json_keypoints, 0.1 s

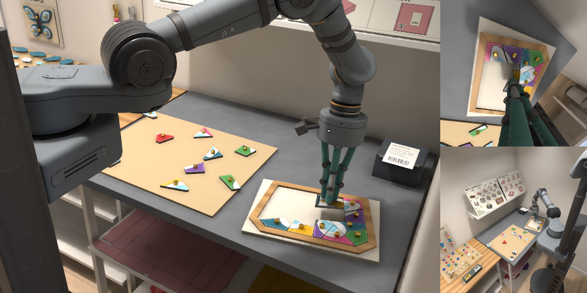R 465 -395 73, -16 -4 -99, -28 -96 8, 11. Base. Camera -350 -589 666, 74 45 -50, 52 -85 1
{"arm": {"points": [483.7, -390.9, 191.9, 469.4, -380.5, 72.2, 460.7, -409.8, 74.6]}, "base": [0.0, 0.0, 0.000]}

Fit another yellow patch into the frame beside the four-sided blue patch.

{"arm": {"points": [480.7, -396.8, 174.8, 465.3, -392.3, 55.5, 458.9, -411.2, 57.3]}}
